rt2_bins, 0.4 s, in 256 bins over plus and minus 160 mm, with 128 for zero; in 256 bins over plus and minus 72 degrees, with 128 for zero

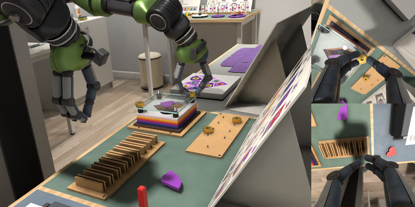R 407 -176 172, 0 0 -100, -1 -100 0, 7, tips 0 -13 145, 12 11 146, -12 11 146. L 455 231 79, -4 -1 -100, 86 51 -3, 15, tips 0 16 144, 12 -16 146, -12 -16 146. Base. Camera 850 -637 414, -48 80 -36, 87 49 -8

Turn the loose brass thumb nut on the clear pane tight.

0 128 128 128 128 128 128 241 128 128 128 128 128 128 128 128 128 128 128 128 128 127 105 255 128 128 128 128 128 128 128 128 128 128 128 128
